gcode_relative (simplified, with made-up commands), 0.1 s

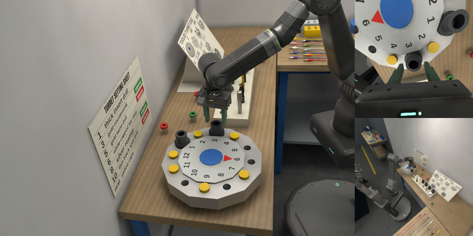R 590 -33 134, 0 -1 -100, 82 -57 0, 53. Base. Camera 781 919 895, -5 -80 -60, -98 16 -13

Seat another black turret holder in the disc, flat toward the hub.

G91 G1 X-4.0 Y-10.3 Z7.0 A0.0 B-0.1 C3.7 S60.0
